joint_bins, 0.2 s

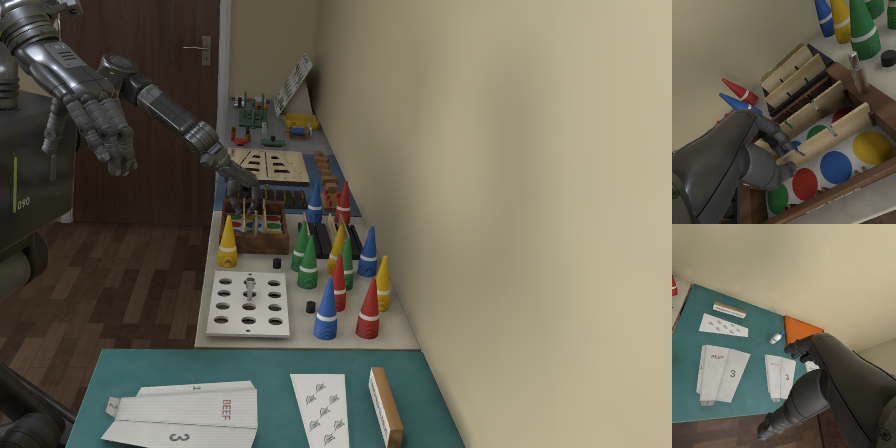R joints 144 63 -83 104 -85 108 -131, 399 -320 435, 0 0 -100, 99 -15 0, 96, tips 15 -12 123, 21 106 124, 4 106 125, -13 107 122, -28 104 102. L joints 62 109 -75 127 48 -42 62, 362 486 61, 6 4 -100, -95 -31 -7, 11, tips 15 -34 124, 23 -60 125, 7 -60 126, -10 -42 57, -22 -41 52. Torso joints 213. Base. Camera 819 -1018 680, -12 92 -38, 98 17 10

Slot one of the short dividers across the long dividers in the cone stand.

128 128 128 128 128 128 128 255 128 128 128 128 128 128 128 128 128 128 128 128 128 128 128 128 128 128 128 128 128 128 34 128 128 128 128 128 128 128 128 128 128 129 129 128 128 131 128 128 128 128
